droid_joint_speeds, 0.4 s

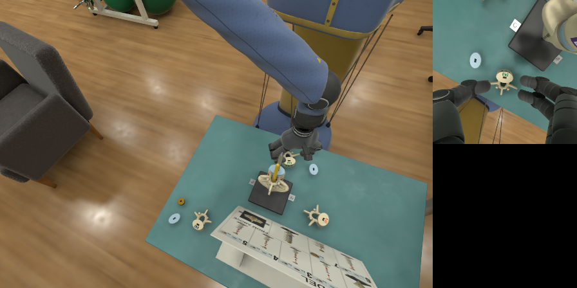R joints 102 -6 -129 112 -49 -2 -108, 516 151 89, -2 -1 -100, 65 -76 0, 52, tips 0 -38 162, 15 37 164, -15 36 163. Torso joints 755. Base. Camera 927 216 871, -34 -36 -87, -57 81 -11

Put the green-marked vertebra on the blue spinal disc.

[-0.15, 0.04, 0.04, -0.06, -0.10, -0.10, -0.18, 0.66, 0.000, 0.000, 0.000, 0.000, 0.000, 0.000, 0.000, 0.000, 0.000, 0.001, 0.000, 0.000, 0.000]
